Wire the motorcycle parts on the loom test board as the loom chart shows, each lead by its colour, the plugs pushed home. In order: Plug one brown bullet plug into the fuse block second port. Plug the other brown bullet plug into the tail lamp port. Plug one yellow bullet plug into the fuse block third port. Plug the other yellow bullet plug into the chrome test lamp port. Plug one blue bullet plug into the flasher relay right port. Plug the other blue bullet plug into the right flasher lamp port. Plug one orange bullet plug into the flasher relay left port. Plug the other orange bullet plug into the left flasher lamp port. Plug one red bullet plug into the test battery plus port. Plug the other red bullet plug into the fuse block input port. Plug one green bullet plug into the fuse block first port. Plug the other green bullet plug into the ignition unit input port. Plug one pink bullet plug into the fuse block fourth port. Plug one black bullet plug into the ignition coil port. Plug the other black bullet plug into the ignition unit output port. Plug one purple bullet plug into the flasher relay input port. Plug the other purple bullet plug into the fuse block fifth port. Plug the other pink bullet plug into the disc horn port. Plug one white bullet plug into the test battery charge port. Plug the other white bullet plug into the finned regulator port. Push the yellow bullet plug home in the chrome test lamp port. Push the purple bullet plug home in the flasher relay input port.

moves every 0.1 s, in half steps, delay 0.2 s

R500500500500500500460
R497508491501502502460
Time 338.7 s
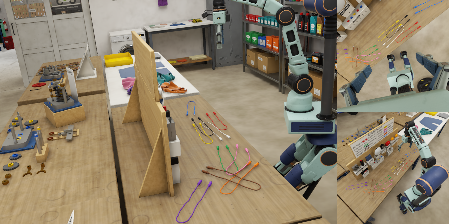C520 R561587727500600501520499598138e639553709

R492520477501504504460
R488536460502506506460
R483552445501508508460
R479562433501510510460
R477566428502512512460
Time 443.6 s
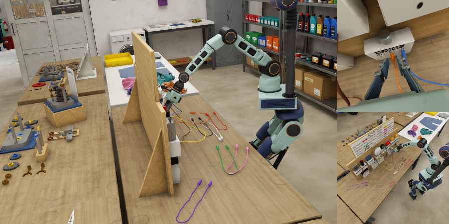C520 R472691765443582489479499598028e581580782

R573434521502504499500
R578442530501508497500
R582454539499514498500
R582470554499516498500
R578488566501516497500
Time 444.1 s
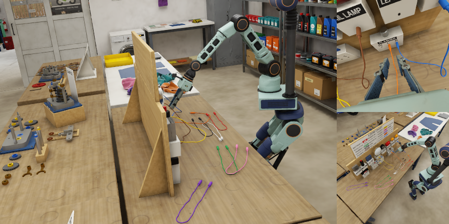C520 R493675772442581492485499599028e601563784

R571504575501518497500
R562518580501518497500
R554528587499518498500
R547534592499518498500
R545536590501518497500
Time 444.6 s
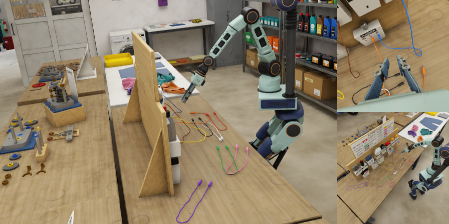C520 R511677792442581501501500600028e613557791

R545538586502516499500
R540540577500514500500
R532540567499514498500
R522538545501510497500
R512530521
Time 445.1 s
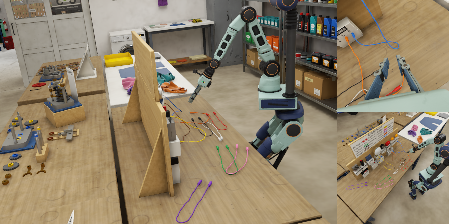C520 R522687814443582509516500599028e611557802

R505522509500502500500
hold
hold
hold
R498518501500502500500
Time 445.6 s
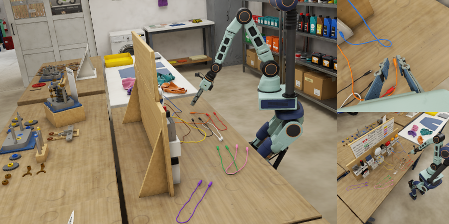C520 R524692817444582511518500598028e607559804

R498538501500504500500
R496548499500504500500
R498548501500504500500
R500542500500504500500
R500534500
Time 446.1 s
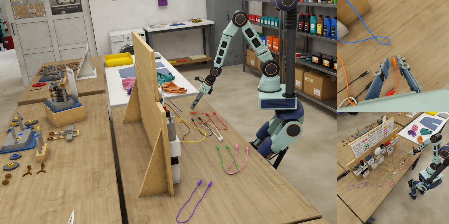C520 R523701817444582512521500598028e598564805

R500522500e480514509
R501514502e488508508
Re495504504
hold
hold
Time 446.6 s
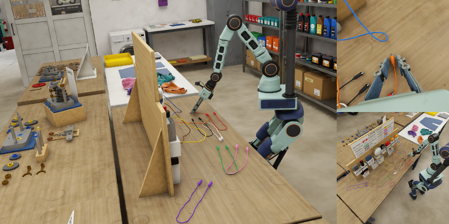C520 R523707818444582513522500598028e593567806

R500500500500500500472
hold
hold
hold
hold
hold
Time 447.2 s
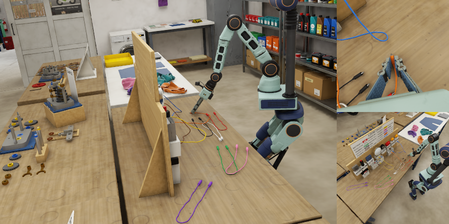C520 R523707818444582513522500598011e593567806

hold
hold
R500482500
R499460498
R496438495500494500500
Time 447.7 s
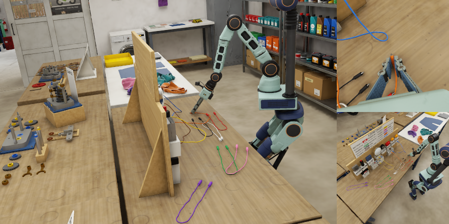C520 R523707818444582513522500598011e594566806

R490422489502488499500
R477416478500486500500
R465416466500486500500
R453424457500484500500
R446428449500484500500
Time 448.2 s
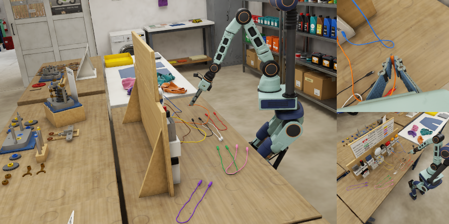C520 R519687814443582509514499599011e610557802

R445434447500484500500
R442440444500484500500
R439442441501484502500
R439446441501484502500
R437450442498484501500
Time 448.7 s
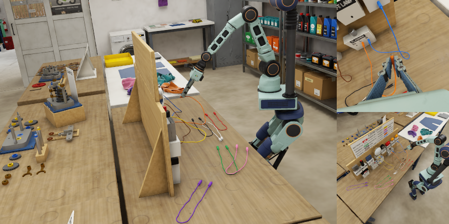C520 R505668800443582500499499600011e613556796

R433456441498484501500
R427464443499484503500
R426478447499484503500
R433500460499488503500
R443520476501494502500
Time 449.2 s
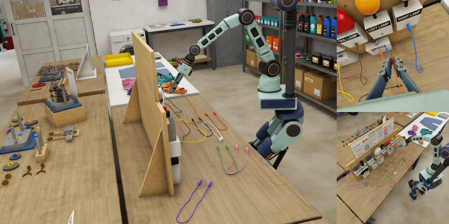C520 R486657783444582492484499599011e603561793

R461522486
R477518495
R491508499
hold
hold
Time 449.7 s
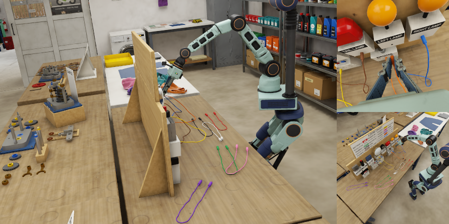C520 R475661778444582489479499598011e594567792

R482500504
R466502506
R466504506
R477500500
R482496498
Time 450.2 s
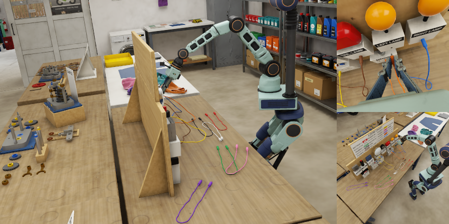C520 R470661779444582489479499598011e590570792

R484500497
R482500498
R482498496498498501500
R479496495
R476496493
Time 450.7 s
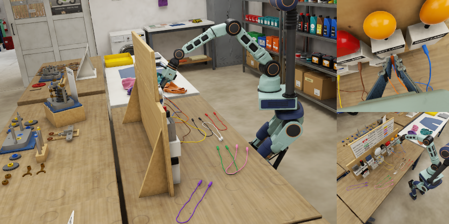C520 R466661779445583489479499598011e586573792

hold
hold
R486496496
hold
R488496496
R497498497
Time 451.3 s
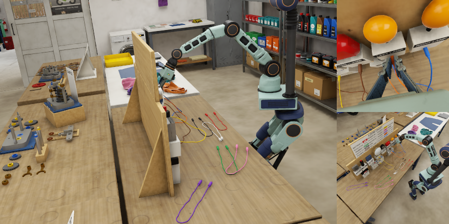C520 R464661779446583489479499598011e585574792

R504498499
R506498500
hold
R504498499500500500500
hold
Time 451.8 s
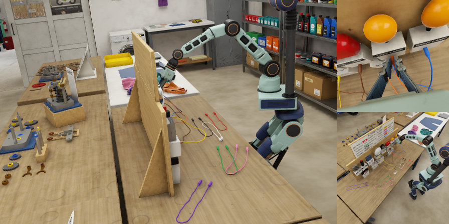C520 R464661779443582489479499598011e586573792

R504498501500500500517
hold
hold
hold
R502500499
R515488501
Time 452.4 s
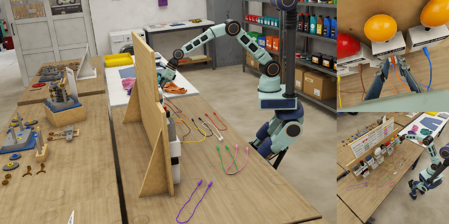C520 R465661779443582489479499598028e586572792

R532476506500502500500
R550472510500512500500
R566480513499522498500
R576494516499530498500
R576506518502534499500
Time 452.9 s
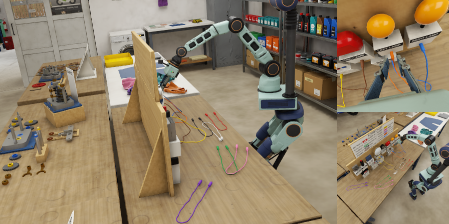C520 R473656780443582492485499599028e596565790

R572514517502536499500
R569520516501538497500
R572524517501538497500e544494444
R567526517502536499500e541498443
R568528518500536500500e538504444
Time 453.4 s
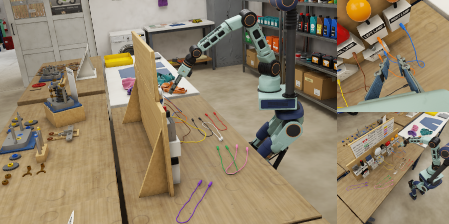C520 R493659785443582510518500598028e612560778

R568530518499536498500e534508446
R567530517501538497500e531512444
R565530517501538497500e527514444
R565528517502536499500e526516446
R568530518502536499500e526520446
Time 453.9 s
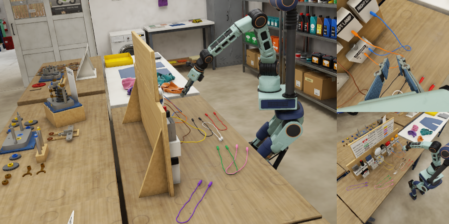C520 R512667790450582528550500587028e621561764

R568530518502536499500e523522450
R566530519501538497500
R565530517501538497500
R564530518500536500500
R566532519500536500500
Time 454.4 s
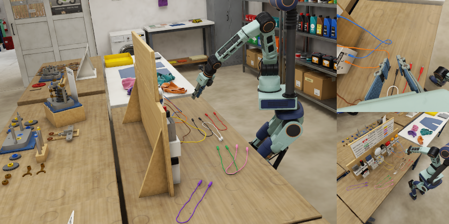C520 R530674795463582544576500565028e628567752

R564532520499536498500
R561534517501534497500
R561534517501534497500
R555534517500532500500
R543534514500526500500
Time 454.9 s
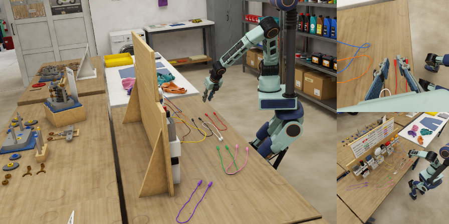C520 R548683800480582554593500536028e629573743

R528532507499516498500
R511526502
R503514501
hold
R500500500
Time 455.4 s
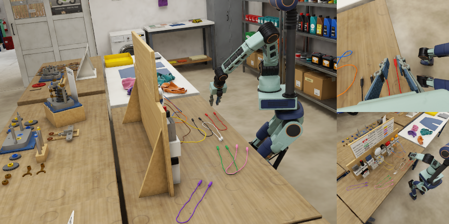C520 R556692803489582557598499520028e627578739

hold
R500502500500502500500
R500518500500504500500
R499536503500504500500
R499546503500506500500
R501548502500508500500
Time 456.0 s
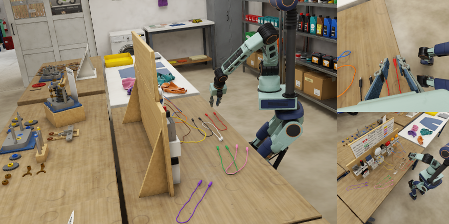C520 R556695803490582557598499518028e624580737

R501542502
R500532500
R499522498
R500514500
hold
